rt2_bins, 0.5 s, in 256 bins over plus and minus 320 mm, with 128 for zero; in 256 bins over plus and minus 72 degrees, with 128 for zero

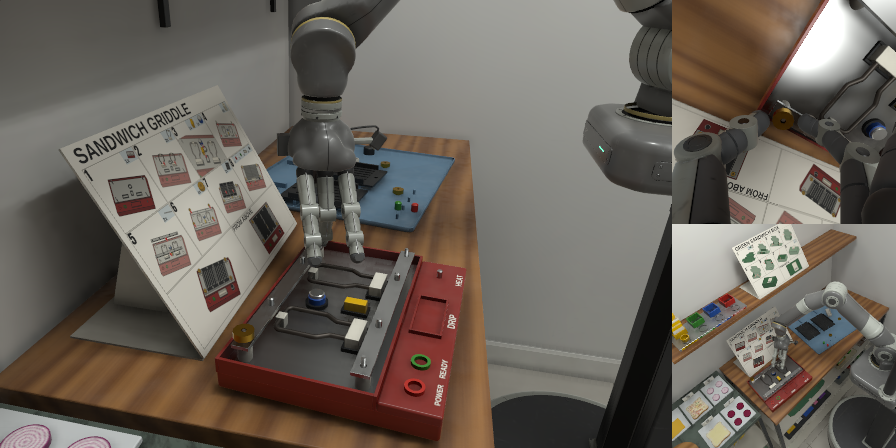R 593 251 947, 1 0 -100, -44 90 0, 32, tips 0 -29 176, 30 124 158, 0 26 178, -30 124 157. Base. Camera 403 980 1301, 20 -89 -42, -97 -23 3

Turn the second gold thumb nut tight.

0 128 128 127 128 129 226 218 128 130 128 128 128 128 128 126 128 128 128 128 128 128 128
